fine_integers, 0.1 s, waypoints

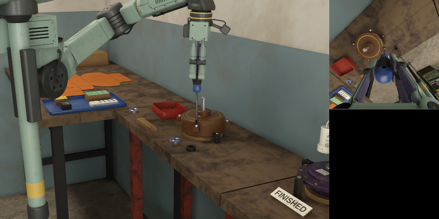R 589 -261 1023, -1 3 -100, -84 -54 -1, 31. Base. Camera -400 -1068 1282, 69 66 -28, 69 -72 0
58881,-26134,102284,-27378,14933,313,3061,0,0,0

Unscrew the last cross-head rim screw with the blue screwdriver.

58791,-26093,102404,-17641,25630,91,2165,18,-5,1
